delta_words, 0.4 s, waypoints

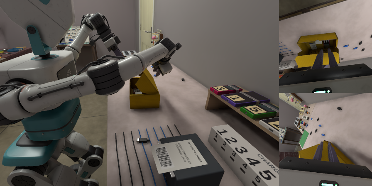R 96 270 788, -4 65 76, 44 69 -57, 20. L -73 228 772, 50 86 5, -10 0 100, 20. Camera 405, -1 46 89, 100 1 0

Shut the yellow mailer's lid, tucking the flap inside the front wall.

R left 3 down 4 near 1 tipaway 0 open 40 L right 1 down 1 tipaway 0 open 1
